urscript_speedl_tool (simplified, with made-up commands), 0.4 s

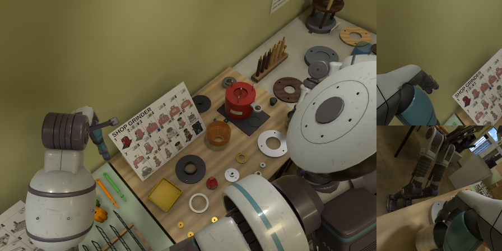R 420 1115 723, -24 97 9, -35 0 -94, 53, tips 22 20 153, 34 94 154, 9 93 155. L -342 698 410, 0 100 0, 45 0 -89, 119, tips 21 14 152, 30 -130 154, 6 -130 154. Base. Camera 1208, -7 85 53, 100 9 0

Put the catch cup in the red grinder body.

right: speedl(in_tool([-0.167, 0.085, 0.048, 0.09, 0.02, 0.31]), a=5)
right: rq_move(174)
right: set_thumb([0.000, 0.000, 0.000])
right: set_index([0.000, 0.000, 0.000])
right: set_middle([0.000, 0.000, 0.000])
left: speedl(in_tool([0.000, 0.000, 0.000, 0.00, 0.00, 0.00]), a=5)
left: rq_move(0)
left: set_thumb([0.000, 0.000, 0.000])
left: set_index([0.000, 0.000, 0.000])
left: set_middle([0.000, 0.000, 0.000])
set_base([0.000, 0.000, 0.000])
